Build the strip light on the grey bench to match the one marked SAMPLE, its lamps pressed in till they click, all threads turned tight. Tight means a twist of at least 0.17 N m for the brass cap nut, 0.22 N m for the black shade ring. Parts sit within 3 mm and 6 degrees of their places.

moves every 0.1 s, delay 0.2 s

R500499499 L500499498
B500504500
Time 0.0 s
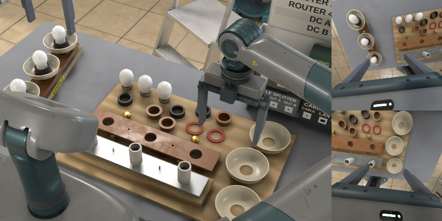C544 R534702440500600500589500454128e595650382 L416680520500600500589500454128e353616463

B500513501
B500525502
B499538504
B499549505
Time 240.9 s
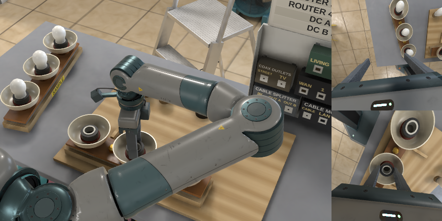C544 R475739459500600500503500600058e542664408 L350680547500600500591500458128e289617487

R500500499500426500500
R500500499500425500500e501506501
R500499499500425500500
R500499498500425500500
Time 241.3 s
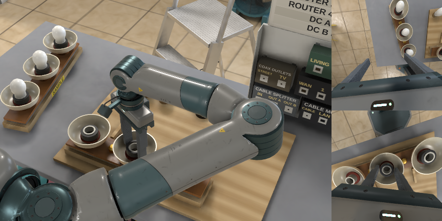C544 R475739459500600500431500572057e543666408 L350680547500600500591500458128e289617487

R500499498500425501500
R500500499500425501500e501508500
R500500499500425501500
R500499499500425500500
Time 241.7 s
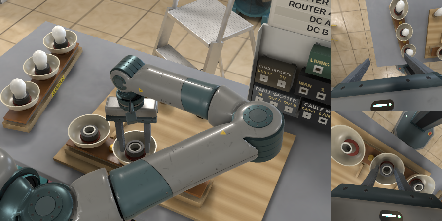C544 R475739459500600500400500496057e543668408 L350680547500600500591500458128e289617487

R500499499500425500500e500506502
R500499499500425500500
R500499499500425500500
R500499499500425501500e500506501
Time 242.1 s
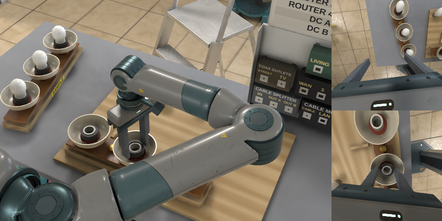C544 R475739459500600500437500423057e543671408 L350680547500600500591500458128e289617487

R500500499500425500500
R500500499500425500500
R500500499500425500500e500506502
R499499499500425500500
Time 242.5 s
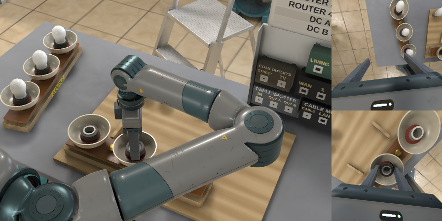C544 R475739459500600500505500400057e543672408 L350680547500600500591500458128e289617487

R499499499500425500500
R500499499500425500500e500504501
R500499499500425500500
R500499499500425500500
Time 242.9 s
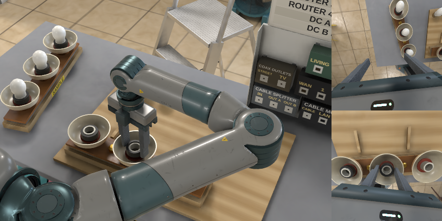C544 R475739459500600500584500446057e543674409 L350680547500600500591500458128e289617487

R500499498500426500500e500505501
R500500499500435500500
R500500499500449500480
R500500499500485500500
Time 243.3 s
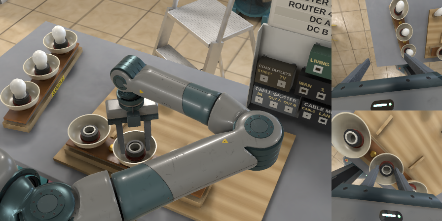C544 R475739459500600500599500517057e544676409 L350680547500600500591500458128e289617487

R500499499500524500500
R500499499500554500500e500497500
R500499499500569500500
R500499499500574500500e500493499
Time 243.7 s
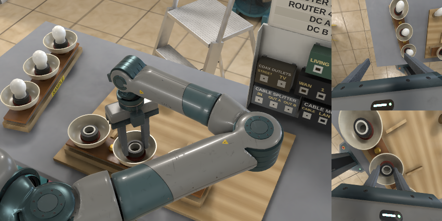C544 R475740459500600500592500538049e544677409 L350680547500600500591500458128e289617487

R500499499500575500500
R500499499500576500500
R500499499500576500500e499494500
R500499499500576500500
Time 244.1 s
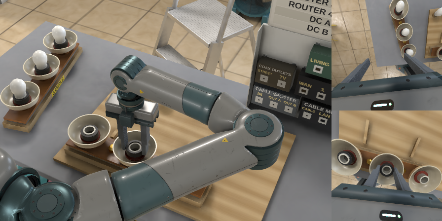C544 R475740459500600500591500458049e544675409 L350680547500600500591500458128e289617487

R501499499500576500500
R501499499500576500500e499495500
R501499499500576500500
R501499499500576500500e499493500
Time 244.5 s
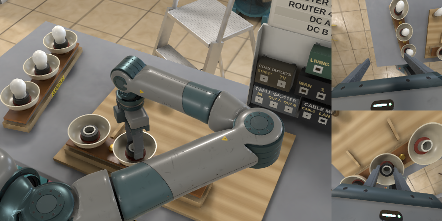C544 R475740459500600500528500404049e544674409 L350680547500600500591500458128e289617487

R501499499500576500500
R501499499500575500500e499493500
R501499499500575500500
R500499499500576500500e499493500
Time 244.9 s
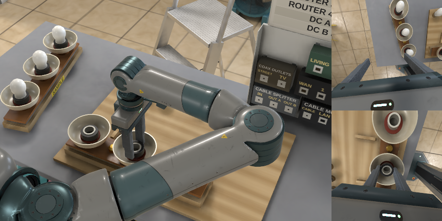C544 R475740459500600500455500411049e543672408 L350680547500600500591500458128e289617487

R500499499500576500500
R500499499500576500500
R500499498500576500500e499493500
R500499498500576500500
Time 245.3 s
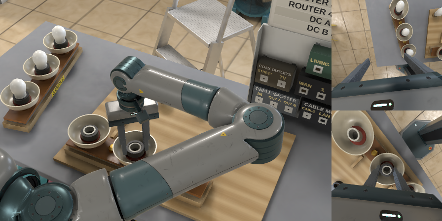C544 R475740459500600500401500485049e543669408 L350680547500600500591500458128e289617487

R500499498500576500500
R500499498500576500500e499493500
R500499499500576500500
R500499499500576500500
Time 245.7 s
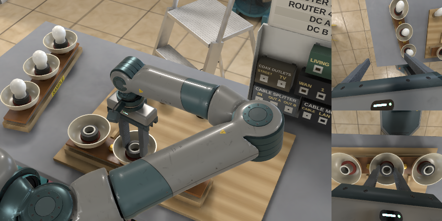C544 R475740459500600500424500565049e543667408 L350680547500600500591500458128e289617487

R500499499500574500500e499492500
R500499499500556500500
R500499499500533500500
hold
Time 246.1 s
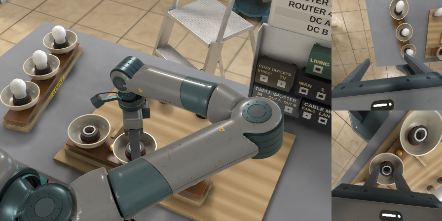C544 R475740459500600500488500599049e543665408 L350680547500600500591500458128e289617487

R500499499500505500500
hold
hold
hold
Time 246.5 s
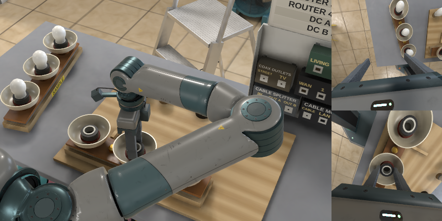C544 R475740459500600500517500599049e542664408 L350680547500600500591500458128e289617487

R500499499500477500510
R500499499500453500508
R500499499500435500500e501506501
R500500498500428500500
R500500499500426500500
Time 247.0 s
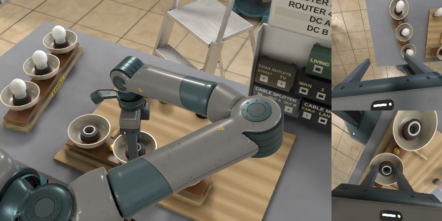C544 R475740459500600500497500600058e542665408 L350680547500600500591500458128e289617487

R500499499500425500500
R500499499500424500500e501508501
R500500499500424500500
R500499499500424501500e501504499
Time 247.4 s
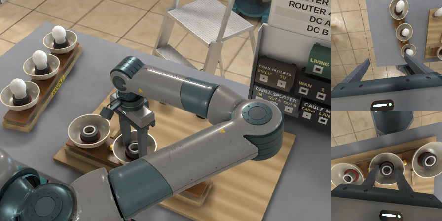C544 R475740459500600500432500574057e543667408 L350680547500600500591500458128e289617487

R500499499500425501500
R500499499500425501500
R500500499500425500500
R500500499500425500500e500505502
